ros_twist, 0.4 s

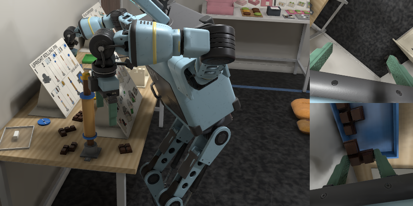R 359 -778 67, 25 -15 -96, -82 50 -29, 50. L 462 388 363, 0 0 -100, 0 100 0, 110. Base. Camera 743 1317 887, -38 -81 -45, -91 41 3

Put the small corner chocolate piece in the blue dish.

right_twist: {linear: {x: 0.006, y: -0.003, z: -0.005}, angular: {x: 0.00, y: 0.00, z: 0.00}}
right_gripper: {position: 0.044}
left_twist: {linear: {x: 0.000, y: 0.000, z: 0.000}, angular: {x: 0.00, y: 0.00, z: 0.00}}
left_gripper: {position: 0.110}
cmd_vel: {linear: {x: 0.000, y: 0.000}, angular: {z: 0.000}}
